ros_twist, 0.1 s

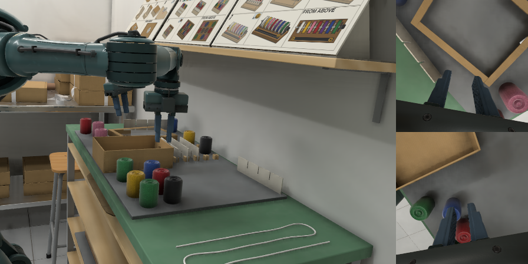R 451 -259 125, 1 2 -100, 93 -36 0, 20. L 569 233 99, 20 -7 -98, -89 -43 -15, 35. Base. Camera -69 -1077 369, 60 77 -22, 80 -60 9

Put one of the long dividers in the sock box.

right_twist: {linear: {x: 0.000, y: 0.000, z: 0.000}, angular: {x: 0.00, y: 0.00, z: 0.00}}
right_gripper: {position: 0.020}
left_twist: {linear: {x: 0.093, y: 0.037, z: -0.020}, angular: {x: -0.13, y: -0.01, z: 0.69}}
left_gripper: {position: 0.035}
cmd_vel: {linear: {x: 0.000, y: 0.000}, angular: {z: 0.00}}
